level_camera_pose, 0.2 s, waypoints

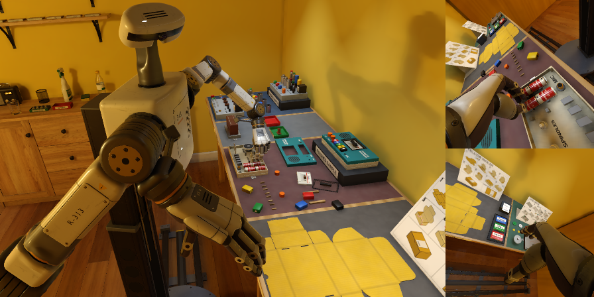R -23 399 378, 0 100 0, 99 0 -15, 96, tips 15 -12 123, 21 106 124, 4 106 125, -13 107 122, -28 104 102. L 134 820 1399, 0 100 0, -15 0 99, 6, tips 16 -36 124, 24 -57 125, 6 -57 126, -10 -40 66, -21 -39 60. Base. Camera 891, -2 48 88, 100 5 0
R494600345500600500599500485096t500500500i500500500m500500500r500500500l500500500 L534705600500600500485500599006t500500500i500500500m500500500r500500500l500500500 B500500500

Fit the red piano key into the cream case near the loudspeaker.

R494600344 L534701600500600500485500599006t499499500m500500499r499500500
